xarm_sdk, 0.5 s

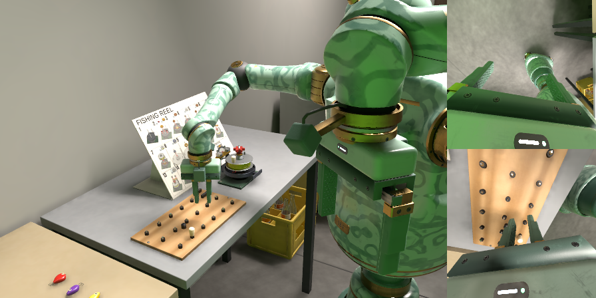R 418 -313 87, 0 0 -100, -94 35 0, 25. L 391 372 401, 0 0 -100, 0 -100 0, 110. Base. Camera 639 707 670, -25 -89 -38, -96 29 -4
right.set_servo_cartesian([417.9, -312.9, 87.0, 179.9, 0.0, -110.6])
right.set_gripper_position(195)
left.set_servo_cartesian([390.5, 371.8, 400.6, -179.9, 0.0, 0.1])
left.set_gripper_position(850)
base.move(0.0, 0.0, 0.0)

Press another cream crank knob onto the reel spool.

right.set_servo_cartesian([472.1, -241.1, 68.2, 180.4, 0.3, -111.0])
left.set_servo_cartesian([390.6, 372.0, 400.5, -180.0, 0.0, 0.1])
base.move(0.0, -0.1, 0.0)
